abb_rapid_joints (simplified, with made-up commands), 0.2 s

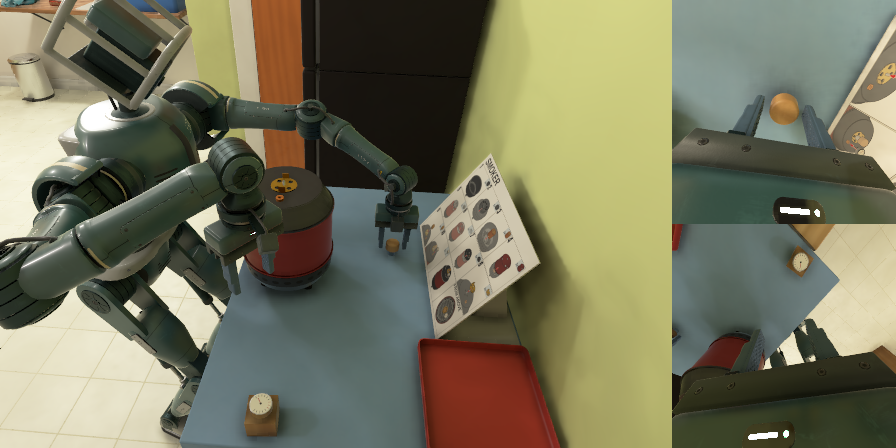R joints 122 57 -95 100 -69 108 -105, 422 -293 304, 0 0 -100, -50 -87 0, 58. L joints 91 13 -114 43 -72 75 -52, 623 160 37, 0 0 -100, 98 17 0, 54. Torso joints 344. Base. Camera 660 -734 803, -17 76 -62, 97 24 2
T_ROB_R: MoveAbsJ [121.6,57.4,-95.4,99.6,-69.0,107.9,-105.2], v10, fine, tool0;
T_ROB_R: g_MoveTo 57.8;
T_ROB_L: MoveAbsJ [91.1,12.8,-113.7,43.3,-71.8,75.0,-52.0], v10, fine, tool0;
T_ROB_L: g_MoveTo 53.8;
Set_torso [344.0];
Set_base [0.0,0.0,0.0];

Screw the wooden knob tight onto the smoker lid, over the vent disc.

T_ROB_L: MoveAbsJ [90.8,12.6,-113.7,43.2,-71.9,74.7,-52.0], v20, fine, tool0;
Set_base [-0.2,-0.2,0.0];
